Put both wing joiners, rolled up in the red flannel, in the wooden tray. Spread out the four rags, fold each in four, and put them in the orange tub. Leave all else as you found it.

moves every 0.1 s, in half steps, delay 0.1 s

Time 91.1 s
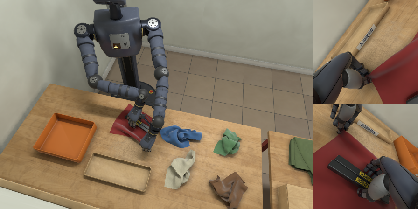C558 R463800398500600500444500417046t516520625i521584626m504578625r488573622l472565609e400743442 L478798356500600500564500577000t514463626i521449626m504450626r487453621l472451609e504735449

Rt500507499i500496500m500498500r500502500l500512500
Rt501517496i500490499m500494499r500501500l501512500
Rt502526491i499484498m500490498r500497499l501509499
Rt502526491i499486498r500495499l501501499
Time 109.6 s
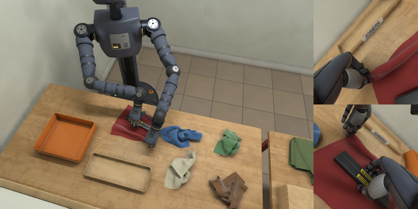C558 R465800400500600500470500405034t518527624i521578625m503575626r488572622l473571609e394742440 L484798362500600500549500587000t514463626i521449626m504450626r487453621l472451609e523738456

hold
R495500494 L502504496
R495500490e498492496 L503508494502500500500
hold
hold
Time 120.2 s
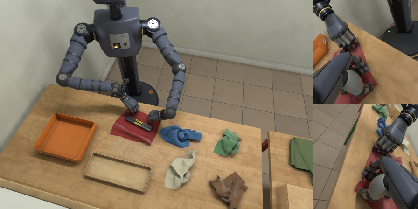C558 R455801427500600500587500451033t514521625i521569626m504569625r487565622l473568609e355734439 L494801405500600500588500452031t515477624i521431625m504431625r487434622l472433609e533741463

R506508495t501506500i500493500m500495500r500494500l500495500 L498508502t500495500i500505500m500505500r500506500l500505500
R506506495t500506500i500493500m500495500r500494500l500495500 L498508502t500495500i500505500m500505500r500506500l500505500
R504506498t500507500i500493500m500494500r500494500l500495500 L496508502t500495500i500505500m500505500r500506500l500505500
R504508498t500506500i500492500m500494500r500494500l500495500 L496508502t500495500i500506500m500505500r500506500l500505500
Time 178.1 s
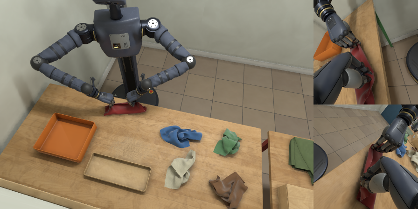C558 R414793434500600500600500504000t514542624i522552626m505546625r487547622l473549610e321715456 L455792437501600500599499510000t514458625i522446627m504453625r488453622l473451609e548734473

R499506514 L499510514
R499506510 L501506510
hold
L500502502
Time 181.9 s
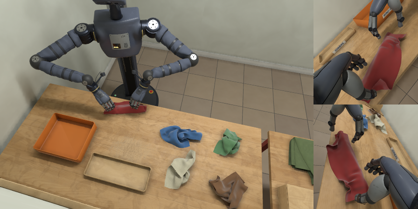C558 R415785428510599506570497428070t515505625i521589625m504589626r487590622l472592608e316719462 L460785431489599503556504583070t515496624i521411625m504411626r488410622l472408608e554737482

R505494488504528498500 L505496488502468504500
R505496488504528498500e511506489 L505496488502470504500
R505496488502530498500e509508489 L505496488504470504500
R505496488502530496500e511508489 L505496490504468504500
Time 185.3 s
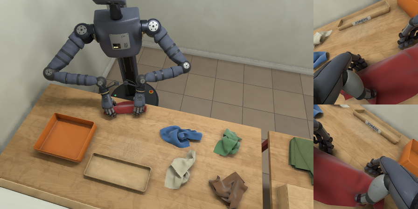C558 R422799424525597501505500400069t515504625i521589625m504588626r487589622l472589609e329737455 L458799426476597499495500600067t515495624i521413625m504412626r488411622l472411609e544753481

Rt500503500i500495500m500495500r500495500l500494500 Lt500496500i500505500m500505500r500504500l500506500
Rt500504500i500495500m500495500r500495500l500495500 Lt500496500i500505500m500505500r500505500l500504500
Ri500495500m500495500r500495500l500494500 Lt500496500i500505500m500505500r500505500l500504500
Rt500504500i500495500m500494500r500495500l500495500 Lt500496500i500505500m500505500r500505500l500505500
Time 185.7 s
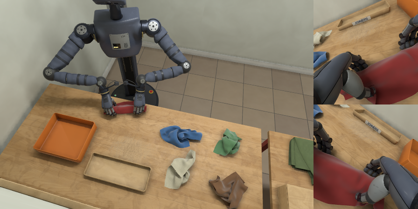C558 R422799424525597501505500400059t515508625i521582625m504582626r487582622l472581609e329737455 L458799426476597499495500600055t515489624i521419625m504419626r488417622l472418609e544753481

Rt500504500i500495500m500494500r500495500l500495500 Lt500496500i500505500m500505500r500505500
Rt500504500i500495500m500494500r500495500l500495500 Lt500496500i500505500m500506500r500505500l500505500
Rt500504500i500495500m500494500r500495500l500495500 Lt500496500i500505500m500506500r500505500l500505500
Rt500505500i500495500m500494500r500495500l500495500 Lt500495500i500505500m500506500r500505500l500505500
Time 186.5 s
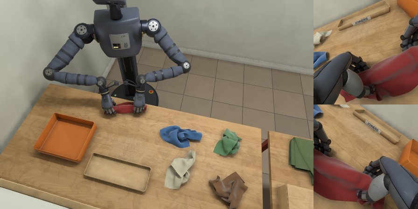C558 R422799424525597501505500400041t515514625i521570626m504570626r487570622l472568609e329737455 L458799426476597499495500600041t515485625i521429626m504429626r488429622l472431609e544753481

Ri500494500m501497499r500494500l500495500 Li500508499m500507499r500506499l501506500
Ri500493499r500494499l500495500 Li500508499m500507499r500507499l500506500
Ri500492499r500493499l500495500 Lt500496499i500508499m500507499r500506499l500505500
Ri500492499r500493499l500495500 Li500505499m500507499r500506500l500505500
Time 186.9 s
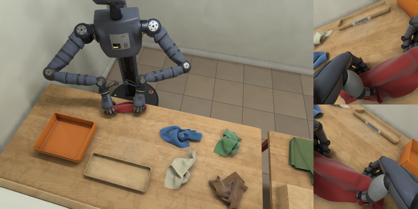C558 R422799424525597501506500400041t515511625i521566626m504568626r487566622l472562609e329737455 L458799426476597499495500600041t515491625i521434626m504434626r487435622l472438609e544753481

Rt500506499i500497499l501500500 Lt500496500i500501499m500507499r500506500l500505500
Rt500515498i500494498m500497499r501497499 Lm500507499r500506500l500505500
Rt501523497i499491497m500495498r501496498l500502500 Lt500491500i500503499m500503498r500506499l500500499
Rt501527496i499488496m500494498r501495498 Lt501482499i500507499m500504498l500498500
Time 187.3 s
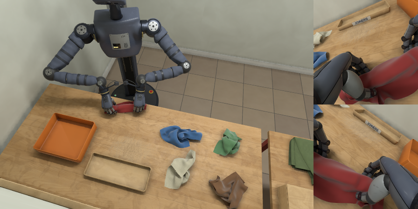C558 R422799424525597501506500400040t515510624i521565626m504566625r487565623l473561609e329737455 L458799426476597499495500600042t515494624i521436625m504438627r487439623l472444609e544753481

Rt501527496i499487496r501495498 Lt501474497i499510497m500505497r501505498
Rr501496499 Lt501472497i499511497m500506498r501506498
R500502500m500493498 Lt501472496i499511496m500507497l500501500
Rl500499500 Li500511497
Lm501508497
hold
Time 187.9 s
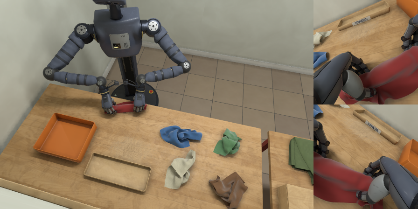C558 R422799424525597501506500400038t515512624i521564625m504567625r487565622l472560609e329737455 L457799426476597499495500600039t515492624i521439625m504438626r487439623l472442609e544753481

Lt501472496l500501500
hold
Li499511496
hold
hold
hold
Rt501526496
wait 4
Lt501471496
hold
hold
R500502502t501524496i500489497m500494498r500498499l500502500 L498504502t501473497i499509497m500506498r501503498l500498500
R500504504500500502500t500517498i500499499m500501499r500504500l500509501 L499504506t500480498i500499499m500498499r500495499l499490501
R501504508t500508500i500509500m500508500r500506500l500514501 L499506510t500489500i500488500m500489500r500490499l500483501
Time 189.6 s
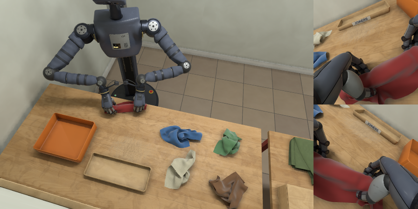C558 R422799425525597501505500400038t515512625i521564626m504567626r487565622l472561609e329737455 L457799427476597499495500600039t515492624i521438625m504437626r487438622l472442609e544753481

R501506510500500502500t500503500i500512500m500510500r500511500l500512500 L499508512500500498500t500493500i500486500m500487499r500486499l501482500
R501506508t500502500i500510500m500508500r500510499l501510499 L499508510t500495500i500488500m500489499r501488499l501488499
R500504504500500502500m500504500r500507499l500507499 Lm499492500r501491499l501493499
Ri500501500m500501500 L500502502i500498500m500498500r500497500
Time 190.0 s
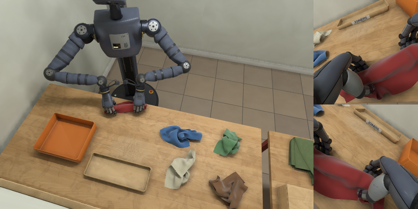C558 R422800426523597501505500400046t515517624i521577626m504577625r487577621l473577610e330738455 L457800429476597499495500600046t515484624i521423625m504422625r488423621l472422610e544754482

R500502500r501500500 Li500501500m500501500
Rr500499500 Lm500502500r500501501
Rt500499500
Lr500501500
hold
Rt500505500i500495500m500496500r500496500l500496500 Lt500495500i500504500m500504500r500505500l500503500
Ri500494500m500495500r500495500l500495500 Li500505500m500505500l500504500
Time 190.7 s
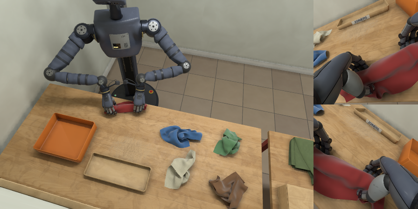C558 R422800426523597501506500400046t515516624i521577626m504578625r487578621l472580609e330738455 L457800429477597499495500600046t515483624i521423625m504422625r488422622l473420609e544754482

Rt500505500i500494500l500495500 Li500505500m500505500r500505500l500504500
Rt500505500i500493500m500495500r500495500l500495500 Lt500495500i500506500m500505500r500505500l500504500
Ri500493500m500495500l500495500 Lt500499500i500506500m500505500r500505500l500504500
Rt500501500i499491499m500495500r500495500l500495500 Lt500499500i500507500m500506500r500505500l500504500
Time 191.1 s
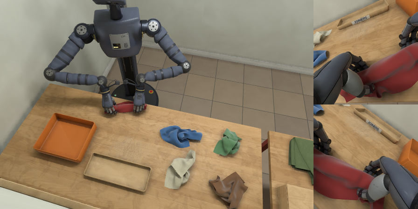C558 R422800426523597501506500400041t515517625i522573626m504574626r487573621l472573609e330738455 L457800429477597499495500600041t515483625i521427626m504426626r488427622l473426609e544754482

Ri499497499m500494500r500495500l500495500 Li500508499m500506499r500506500l500504500
Rm500494500r500495500l500495500 Li500508499m500506499r500506499l500505500
Rm500494499r500495500l500495500 Lt500497499i500508499m500506499r500507499l500505500
Rm500493499r501494500l500495500 Lt500497499i500503499m500506499l500505500
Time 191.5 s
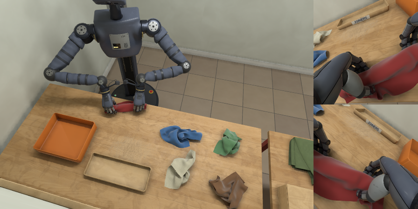C558 R422800426523597501506500400041t515514625i521570626m504571626r487569622l472566609e330738455 L457800429477597499495500600041t515487625i521431626m504431626r488432622l473431609e544754482

Rr501494499l500495500 Lm500506499r500506500l500505500
Rt500505499i500499500m500498499 Lt499496500m500506500r500506500l500505500
Rt500513498i500495499m500497498l500503500 Ll500505500
Rt501521497i500491498m500495498 Lm500507499r500507499l500506500
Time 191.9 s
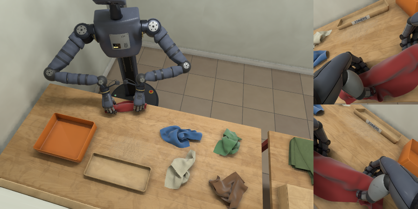C558 R422800426523597501506500400041t515513625i521569626m504570626r487567622l472561609e330738455 L457800429477597499495500600041t515490624i521433625m504434626r487435623l472438609e544754482

Rt501527495i500489497m500493498 Lt500495500i500499500m500508499r500508499l500506500
Lm500503499r500505499
Rr501496499 Lt500486499i500503499m501504498l500497500
Lt500478498i499508499m501506497r501505498
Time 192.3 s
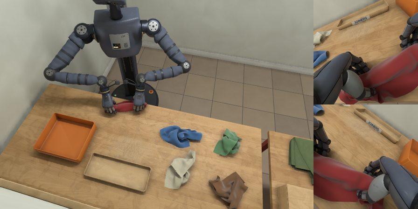C558 R422800426523597501506500400040t515514625i521568625m504570626r487568622l472565609e330738455 L457800429477597499495500600042t516492625i521433625m503436627r487437623l472444610e544754482

Lt501472496i499510498m501508497r501506498
Lr501506498
Lt501472496i500509498m500509497l500501500
hold
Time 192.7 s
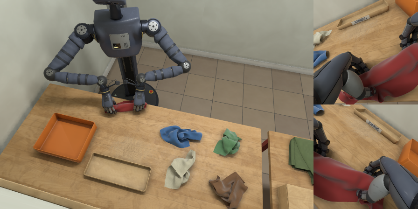C558 R422800426523597501506500400040t516515625i521569625m504570626r487568622l472565609e330738455 L457800429477597499495500600039t516490625i521436625m504436626r487437623l472439610e544754482

Li500509497
Li499510497m501510497
Rr500496499
Lt501472495
Li500510497m500510496
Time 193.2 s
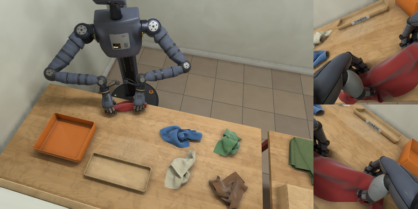C558 R422800426523597501505500400040t516515625i521569625m504571626r487567622l472565609e330738455 L457800429476597499495500600039t515490624i520436625m504436627r487437623l472440610e544754482

hold
hold
R500492500 L500492498
R502478498m500491497r501497499l501499500 L500480496
R501466490t501521496i499489497m500491497 L501466490l500501500
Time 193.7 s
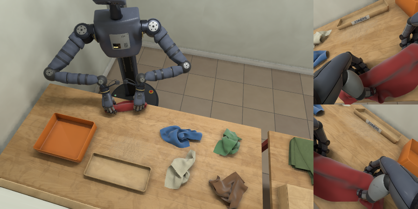C558 R422799426523597501506500400039t515516625i521570626m504572626r487565622l472565609e330738455 L457799429477597499495500600039t516490624i521436625m504436627r487437623l472440610e544754482

R503460486500502500500t501515498i499492498m500493498r500499500l500499500 L501460484
R504460478t500513498i500493499 L502460474
R503464470500502500500e505474486 L505462465500502498500
R505466463t501514498 L505466461498504500500e500472478
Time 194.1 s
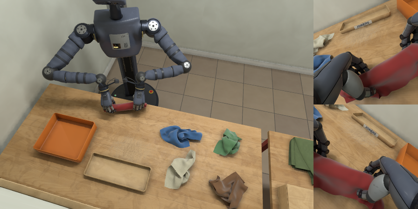C558 R423791422523597501504500400040t515516625i521570626m504572626r487565621l472564609e330734453 L458791425477597499495500600039t516490624i521436625m504436627r487437623l472441610e544751479

R505470463500502500500t500513498 L504468459
R505470465500504500500 L504470459500502500500
R503470466t500514498r501499500 L504470459
R503472468500502500500t501516498i499491498m500492498 L503472464500502500500
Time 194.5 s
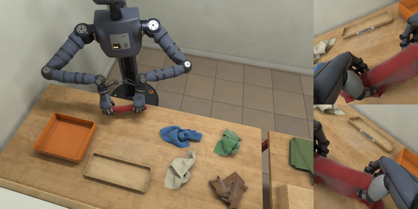C558 R423784414523597500502500400040t515516625i521570626m504572626r487565622l472564609e331730450 L459784416477597499498500600039t516490624i521436625m504436627r487437623l472441610e544746475

R503476470500502500500t501518497i499490498r501498500 L503476468
R504480478500502500500t501521496i499489497m500491497r500498499 L504480476498502500500
R503486486t501523496i499488497m500490497r500497499l500499500 L502486482t501471495
R501492492t501525495i500487497m500489497 L501492492
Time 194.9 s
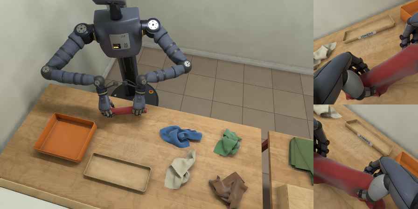C558 R424780409523597500501500400039t515516625i521570626m504572627r487564621l472564609e333727448 L460780409477597500500500600039t516490624i521437625m504436627r487437623l472441610e543743472

hold
hold
Ri499487496
hold
B501500500
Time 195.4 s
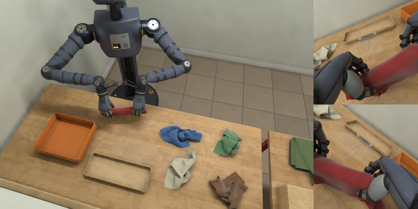C558 R424779408523597500501500400039t515516625i521569626m504571627r487563621l472563609e333727448 L460779409477597499500501600039t516490624i521437625m504436627r487437623l472441610e543742471

B509500498
B523500495
R500502496500502500500 B537500493
B549500491
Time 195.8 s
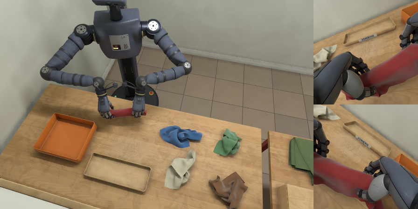C558 R424778403523597499500499400039t515516625i521569626m504571627r487563621l472563609e333727444 L459778403477597499500501600039t516490624i521437625m504436627r487437623l472441610e543742466

B556499489
B559499488
B556499489
B550500491
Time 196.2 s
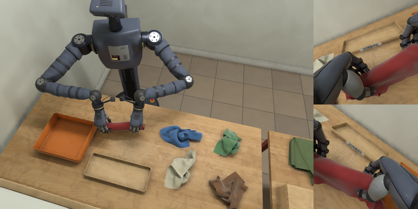C558 R421779378523597499496500400039t515516625i521569626m504572627r487563621l472563609e332727425 L457779377476597500504501600039t516490624i521437625m504436627r487437623l472441610e542742440

B540500493
B526500495
B511500497
hold
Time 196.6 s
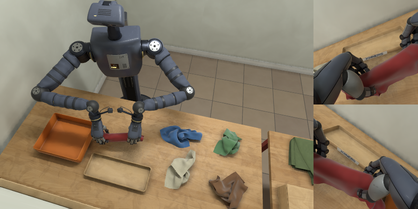C558 R420780363523597499494501400039t515516625i521569626m504572627r487563621l472563609e331727410 L455780361476597501506500600039t516490624i521437625m504436627r487437623l472441610e542742420

hold
hold
hold
hold
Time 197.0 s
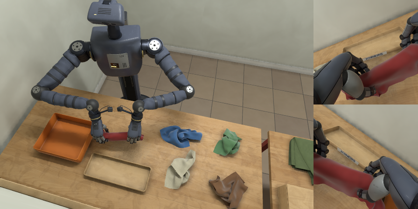C558 R420779364523597498494500400039t515516625i521569626m504572627r487563621l472563609e331727409 L455779363476597501506501600039t516490624i521437625m504436627r487437623l472441610e542742420

hold
hold
hold
hold
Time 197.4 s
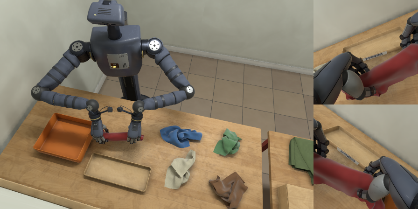C558 R420779364523597499494500400039t515516625i521569626m504572627r487563621l472563609e331727409 L455779363476597501506501600039t516490624i521437625m504436627r487437623l472441610e542742420

hold
hold
hold
R501498492500502500500 L501498488500502500500
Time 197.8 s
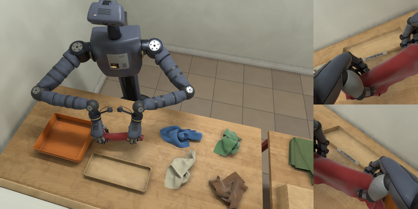C558 R420779364523597499494500400039t515516625i521569626m504572627r487563621l472563609e331727409 L455779362476597501506501600039t516490624i521437625m504436627r487437623l472441610e542742420

R502500482500506500500 L502500474500504500500
R504500472500508500500 L503500462500506500500
R503500466500510500500 L504498453500510500500
R505498463500510500500 L504498449498510500500
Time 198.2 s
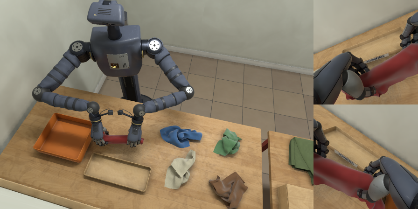C558 R420779359523597498490500401039t515516625i521569626m504572627r487563621l472563609e333727408 L456779356477597502510500600039t517490624i521437625m504436627r487437623l472441610e541742419

R505498461500512500500 L503498447498510500500
R504500459498512500500 L503498446500510500500
R504500459498512500500 L503498446500510500500
R505500461500510500500e525496484 L503500447500510500500
